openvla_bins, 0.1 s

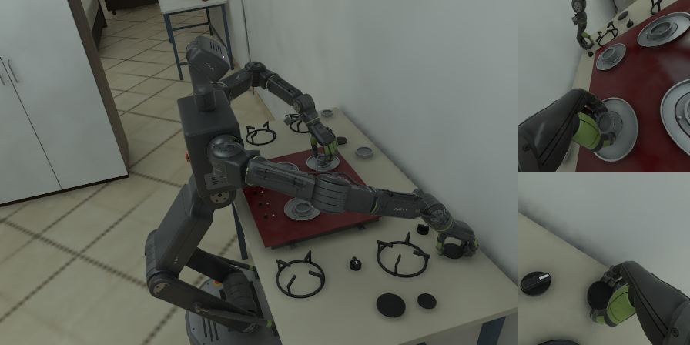R 584 231 1276, 11 82 56, 98 -18 6, 55, tips 15 11 125, 21 80 125, 4 80 125, -13 74 122, -27 77 109. L 247 -57 1657, 11 82 56, -62 -38 69, 40, tips 15 -18 125, 21 -73 126, 4 -73 126, -12 -68 121, -28 -70 109. Base. Camera 983, -11 -82 -56

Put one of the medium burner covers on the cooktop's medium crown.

125 122 126 128 128 128 105 128 128 128 128 128 128 128 128 128 128 128 128 128 128 128 128 129 128 128 128 128 67 128 131 129 128 126 129 128 126 128 128 128 128 128 128 128 128 128 128
